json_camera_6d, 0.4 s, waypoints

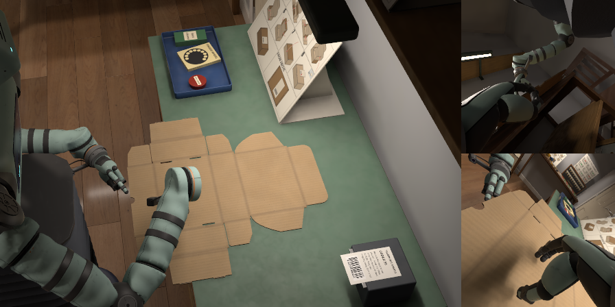R -110 115 1591, 7 67 74, -5 -74 67, 56, tips 13 7 105, 18 74 106, 4 77 105. L -286 102 1709, 56 82 11, -44 19 88, 0, tips 27 -65 80, 24 -92 101, 5 -34 54. Base. Camera 2095, -1 -66 -75
{"right": {"position": [-0.110, 0.115, 1.591], "rotation": [-0.997, 0.081, 0.016, -0.050, -0.740, 0.671], "gripper": 0.056, "thumb": [0.013, 0.007, 0.105], "index": [0.018, 0.074, 0.106], "middle": [0.004, 0.077, 0.105]}, "left": {"position": [-0.286, 0.102, 1.709], "rotation": [-0.700, 0.541, -0.466, -0.439, 0.188, 0.879], "gripper": 0.000, "thumb": [0.027, -0.065, 0.080], "index": [0.024, -0.092, 0.101], "middle": [0.005, -0.034, 0.054]}, "base": [0.000, 0.000, 0.000]}

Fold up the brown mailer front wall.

{"right": {"position": [-0.107, 0.132, 1.600], "rotation": [-0.989, 0.117, -0.095, -0.151, -0.744, 0.651], "gripper": 0.054, "thumb": [0.013, 0.006, 0.105], "index": [0.018, 0.072, 0.106], "middle": [0.004, 0.072, 0.105]}, "left": {"position": [-0.263, 0.095, 1.687], "rotation": [-0.687, 0.550, -0.475, -0.470, 0.162, 0.868], "gripper": 0.000, "thumb": [0.027, -0.065, 0.079], "index": [0.025, -0.093, 0.101], "middle": [0.005, -0.034, 0.054]}, "base": [0.000, 0.000, 0.000]}
